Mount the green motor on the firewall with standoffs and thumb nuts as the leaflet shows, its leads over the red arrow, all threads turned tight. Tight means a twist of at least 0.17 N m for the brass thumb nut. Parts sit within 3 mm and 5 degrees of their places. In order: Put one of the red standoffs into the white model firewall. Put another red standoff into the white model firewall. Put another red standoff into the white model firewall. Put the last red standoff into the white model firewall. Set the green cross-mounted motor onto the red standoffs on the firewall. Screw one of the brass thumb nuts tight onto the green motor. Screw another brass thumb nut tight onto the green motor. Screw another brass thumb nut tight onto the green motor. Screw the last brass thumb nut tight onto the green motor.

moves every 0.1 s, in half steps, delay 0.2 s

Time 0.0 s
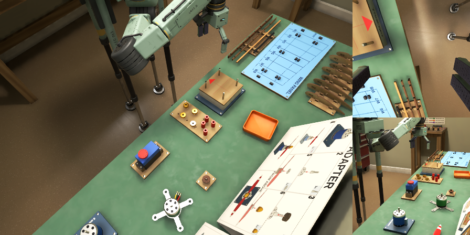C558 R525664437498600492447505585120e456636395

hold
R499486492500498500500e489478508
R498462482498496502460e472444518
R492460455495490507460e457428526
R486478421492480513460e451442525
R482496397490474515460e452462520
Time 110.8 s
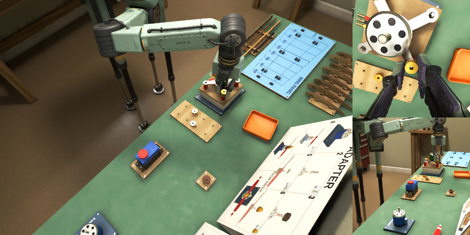C558 R532670384500600500591500459020e444623401

hold
R500500500500540500500e500504498
R500500500500572500500e501514494
R500500500500556500500
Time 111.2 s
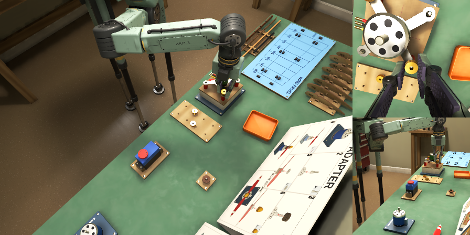C558 R532670384500600500590500457020e444623400

hold
R500500500500504500500
hold
R500500500500502500510
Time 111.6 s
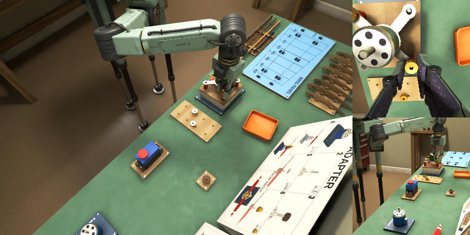C558 R532670384500600500570500429020e444625400

R500500500500500500505
R500500500500500500500
hold
hold
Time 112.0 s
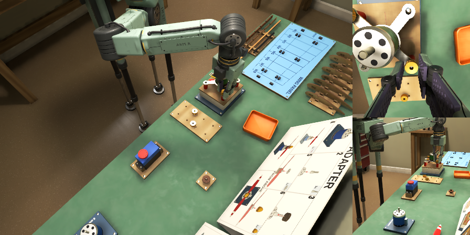C558 R532670384500600500570500428027e444624400

hold
R500498500500498500500
R496478499500492500500
R489460495500480500500
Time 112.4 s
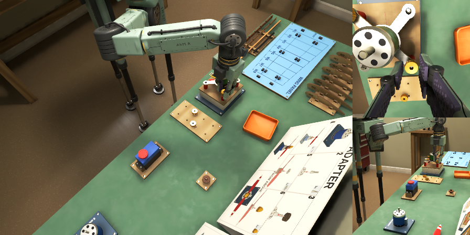C558 R532670384500600500570500428025e444625400

R476464489500452500500
R467482482500426500500e477516497
R459498479500414500500e469524496
R457502483500412500507e467526496
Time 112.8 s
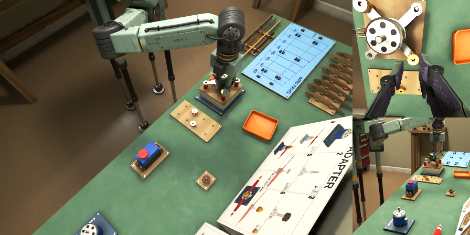C558 R530664383500600500581500441025e443624400

R456504488500412500500e467528496
R456504490500412502500e462510505
R454508490500410502500e459504509
R455506492500410500500e457496514
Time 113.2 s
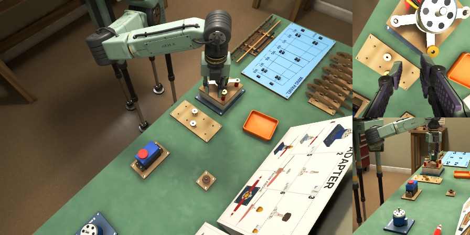C558 R521664380501600500600499500032e436630399

R459510493500408500500e461502511
R465514493500410500500e467508508
R471522494500410500500e473506508
R477526495500412500500e478512505
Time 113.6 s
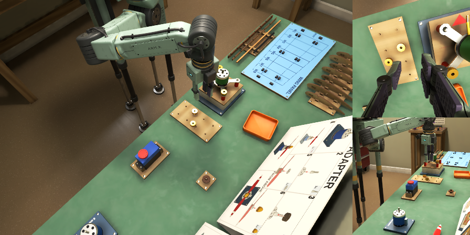C558 R511665378500600500580500561032e428630402

R483532496498408500500e482508504
R490538497498410500500e486510502
R496542499500410500500e491524495
R498544500500414500500e497538490
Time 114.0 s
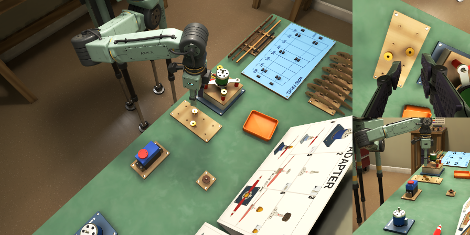C558 R506671377500600500526500597032e423632403

R500538500500428500500e496512499
R500528500500446500500e495494505
R500512500500472500500
R500504500500490500500
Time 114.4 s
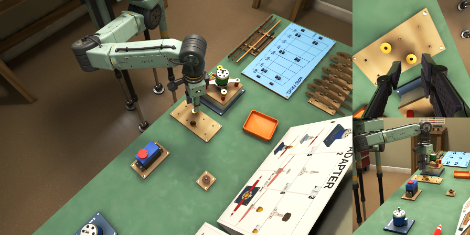C558 R506680377500600500467500594032e421637402

R500500500
hold
R500502500
R500518500
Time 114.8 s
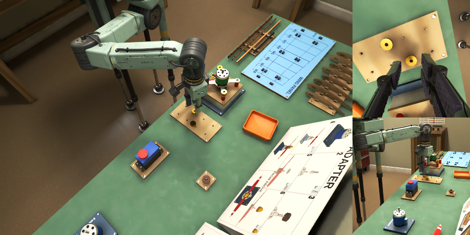C558 R506681377500600500455500589032e421636403

R500534500
R500536500
R500530500500500500483
R500516500
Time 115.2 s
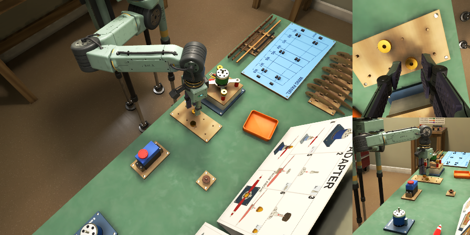C558 R506685377500600500455500589032e420638402

hold
hold
hold
hold
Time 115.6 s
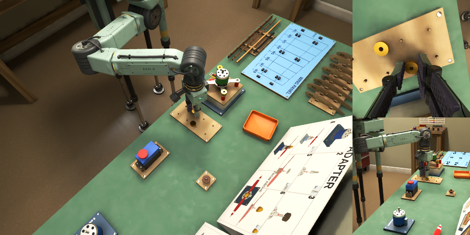C558 R506689377500600500455500589021e420640402

R500494500500498500494
R500470500500492500500e503480504
R500440500500482500500e507468505
R500416500498456500500e514470502
R504410501500430500500e518470502
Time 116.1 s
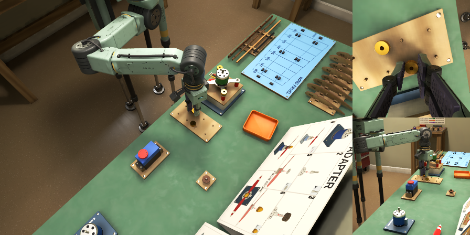C558 R506687377500600500453500588021e420639402

R516418502500416500500e527452505
R535436503500412500500e540458499
R559460506500412500500e562484484
R580482510500412500500e577504476
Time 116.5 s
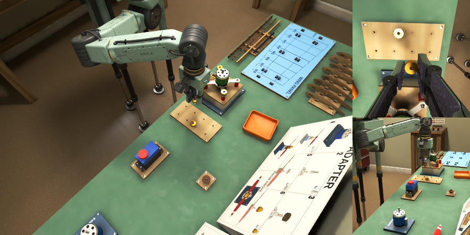C558 R507669377500600500420500560020e424631403

R594498512498414500500e589512474
R599502515498412500500e594514478
R600502521500412500500e591502488
R597502530500412498500e583484499
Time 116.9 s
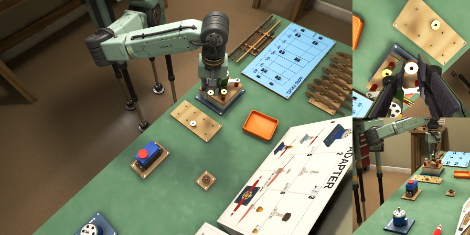C558 R522663379500600500400500501020e439630399

R585502547500412498500e571488503
R569500564500414498500e559502500
R536502572500420498500e530510498
R507506572500426498500e505514495
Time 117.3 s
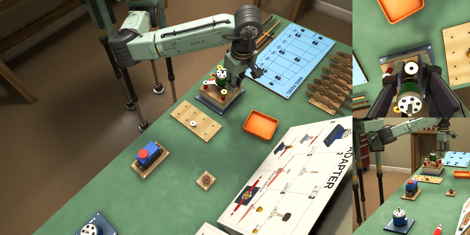C558 R542664385499600500420500440020e457629397

R492514549500452498500
R491520523502476500500
R495516507
hold
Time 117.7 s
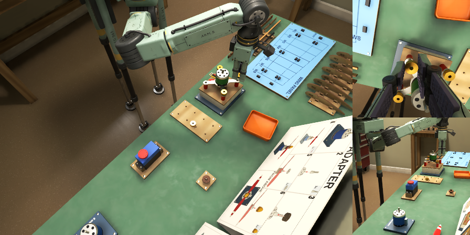C558 R547665398500600499456499410020e460631396

R500500500
hold
hold
R500504500
R500510500
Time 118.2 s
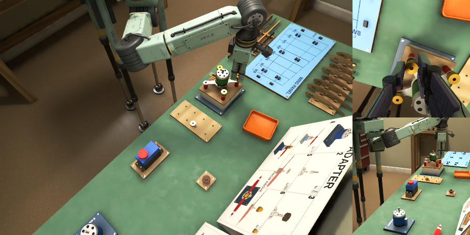C558 R546667399500600500461500408020e460633396

R500512498
R500510498500508500500
R500506500500546500500e494490503
R500502500498590500500e491474507
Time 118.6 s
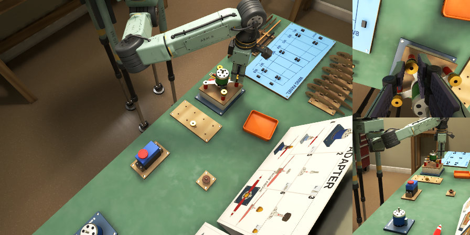C558 R546669399500600501461501408021e460634396

R502502500500610500500e493466511
R500502500500614500500
R500502500500616500500e496466513
R500502500500618500500
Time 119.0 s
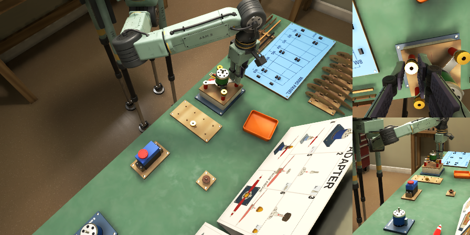C558 R546669399500600500419500441021e458630397

R500502500500616500500e496468513
R500502500500616500500e501490504
R500502500500618500500
R500500500500616500500e504506497
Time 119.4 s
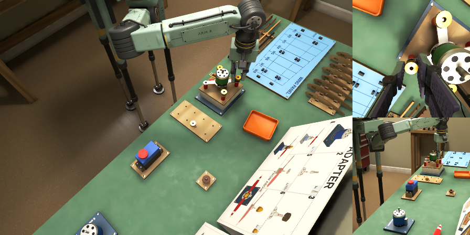C558 R546669399500600500405500531020e457623399

R500500500500618500500
R500500500502616500500e502504498
R500500500502614500500
R500500500502616500500e502506498
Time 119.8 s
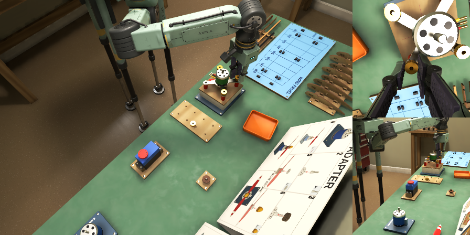C558 R546669399500600499460500592020e457623399

R500500500500618500500
R500500500500618500500e500502500
R500500500500616500500e500500500
R500500500500616500500
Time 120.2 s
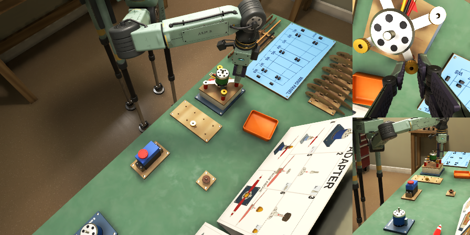C558 R546670399500600500542500591020e457623399

R500500500500618500500e500500500
R500500500500614500500
R500500500502616500500e501508496
R500500500500616500500
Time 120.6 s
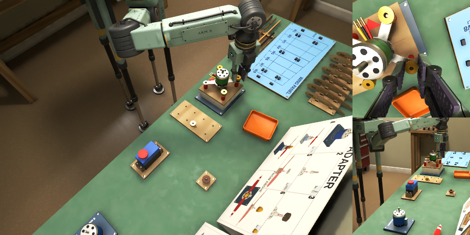C558 R546670399500600500596500529020e457623400

R500500500500616500500e500504498
R500500500500618500500
R500500500500618500500
R500500500500608500500e499492504
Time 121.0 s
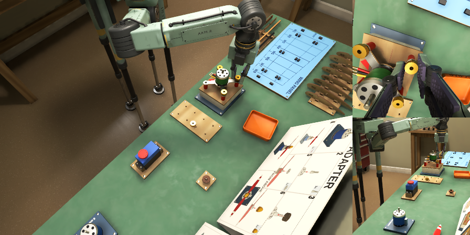C558 R546670399500600500585500448020e457623400

R500500500500568500500e501508496
R500500500500526500500
hold
hold
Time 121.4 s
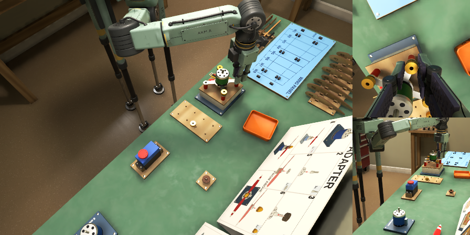C558 R546670399500600500540500408020e456622400

R500500500500498500510
R500500500500488500504
R500500500500448500500
R500500500500406500500
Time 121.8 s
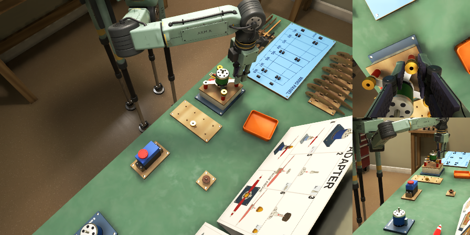C558 R546670399500600500540500408022e456622400

R500500500500382500500e508536487
R500502500498378500500
R500500500498380500500e509528491
R502500500500378500500e507520493
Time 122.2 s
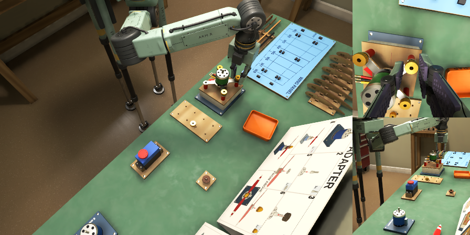C558 R546670399500600500588500452025e457628398

R500500500500378500500e502500500
R500502500500380500500
R500500500500378500500e500496502
R500500500500378500500e500494502
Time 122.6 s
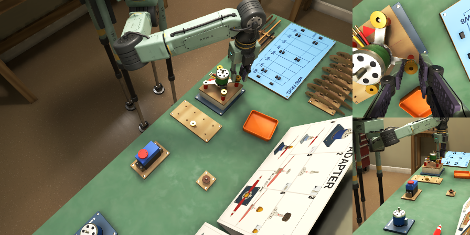C558 R546670399500600500596500526025e459632396

R500498500498378500500e502500500
R500500500500378500500e500498500
R502502500500378500500e502502500
R500500500500380500500e502496502
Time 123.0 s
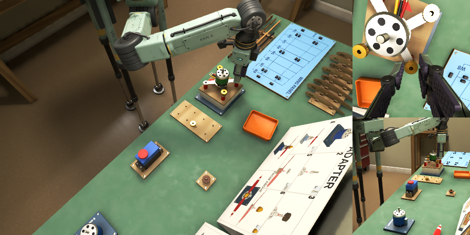C558 R546670399500600500531500595025e459632396

R502500500500378500500e502500500
R500498500500380500500e504506497
R500500500500380500500e500500500
R500502500500380500500e500502500
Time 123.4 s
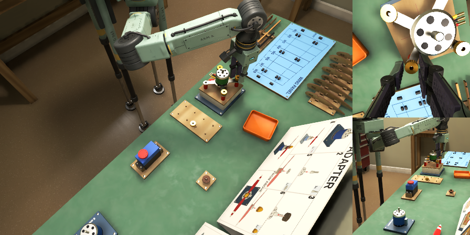C558 R546670399500600500446500584025e459632396

R500500500500378498500e496492503
R500500502500378498500e498498500
R500498500498378500500e502502500
R500500500500380500500e500496502
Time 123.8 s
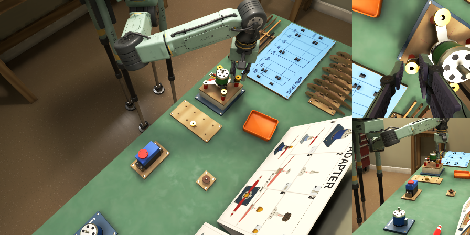C558 R546670399500600500401500513025e459632396

R500500500500378500500e500502500
R500500500500380500500e502508498
R500502500500378500500e500500500
R500500500500386500490e498504498
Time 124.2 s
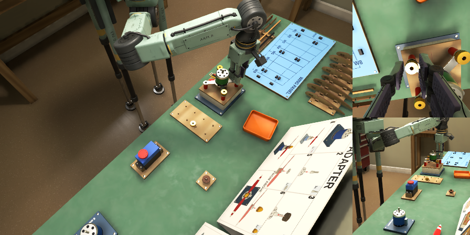C558 R546669399500600500426500433025e459632396

R498498500500430500500
R500500500500482500500
R500502500500546500500e495484505
R500502500500594500500
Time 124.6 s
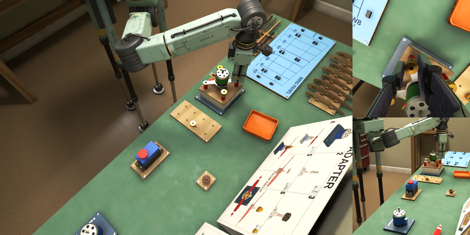C558 R546670399500600500480500402021e459633396

R500500500500616500500e491468511
R500500500500620500500e492462513
R500500500500622500500
R500500500500624500500
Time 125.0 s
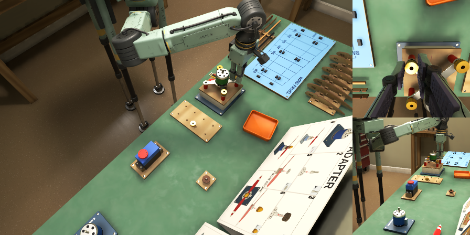C558 R546670399500600500431500427020e458629397

R500500500500622500500e499488506
R500500500500622500500
R500500500500620500500e502500500
R500500500500622500500
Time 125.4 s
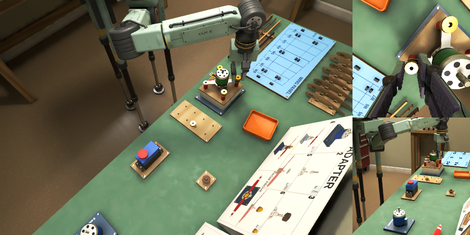C558 R546670399500600500400500507020e457624399

R500500500500624500500e502504498
R500500502500622500500
R500500500502622500500e502504498
R500500500502622500500
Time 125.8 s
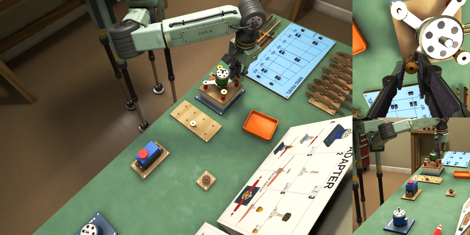C558 R546670399500600499441500581020e457623399

R500500500500622500500e500506498
R500500502500622500500
R500500502500624500500e500504498
R500500502500620500500
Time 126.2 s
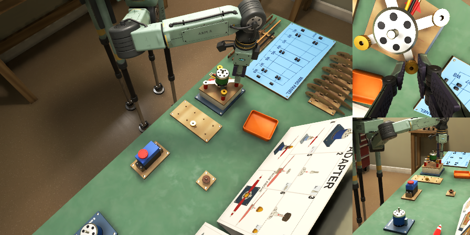C558 R546670399500600500536500593020e457623399

R500500500500622500500e500504498
R500500500500620500500
R500500500500624500500e500508498
R500500500500622498500
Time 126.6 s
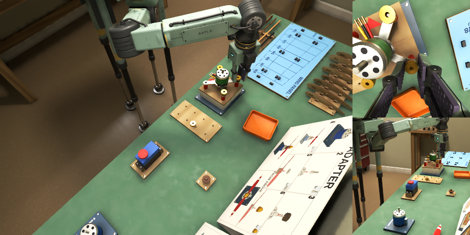C558 R546670399500600500595500531020e457623400

R500500500500622498500e497508496
R500500500500624500500
R500500500500624500500
R500500500500614500500
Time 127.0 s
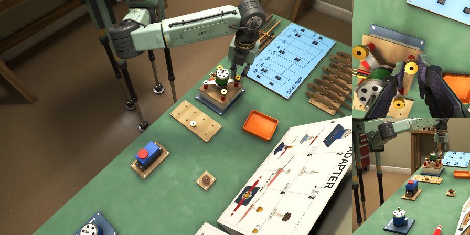C558 R546670399500600500584500446020e457623400

R500500500500572500500
hold
R500500500500504500500
hold
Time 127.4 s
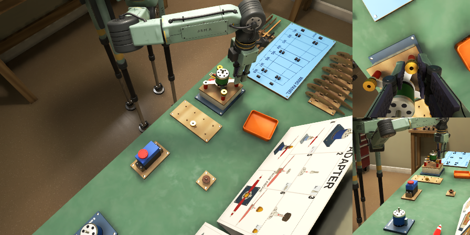C558 R546670399500600500534500406020e456619401

R500500500500500500510
R500500500500498500504
R500500500500488500500
R500500500500448500500e501514494
R500500500500406500500
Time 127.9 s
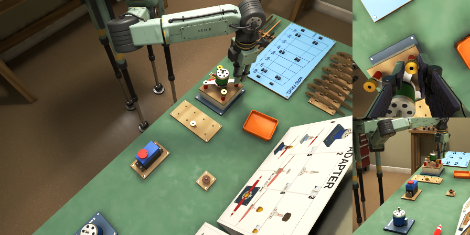C558 R546670399500600500534500406024e456619401

R500500500500384500500e506538483
R500502500500380500500
R500500500500376500500e508534487
R500500500500380500500
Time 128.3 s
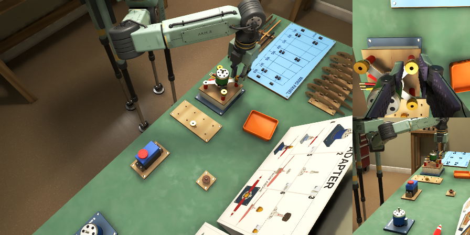C558 R546670399500600500579500439025e457625399

R500500500500378500500e509530491
R500502500500380500500e504510497
R500500500498380500500e502500500
R500498500498380500500e502500500
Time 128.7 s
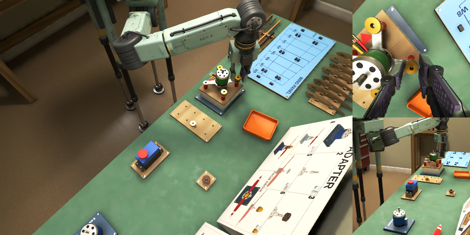C558 R546670399500600501597500524025e458632396

R500500500500380500500e500494502
R500502500500378500500e502502500
R500500500500376500500e502494502
R502500500500378500500e502498500
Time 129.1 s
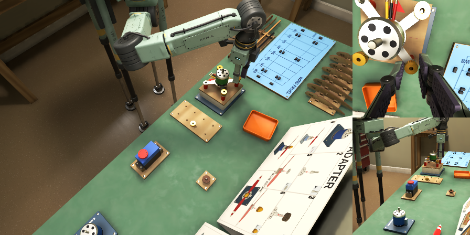C558 R546670399500600500545500589025e459632396

R502500500500378500500e504506497
R502500500500380500500e498500500
R500500500500380500500e500502500
R500498500500376500500e498496502
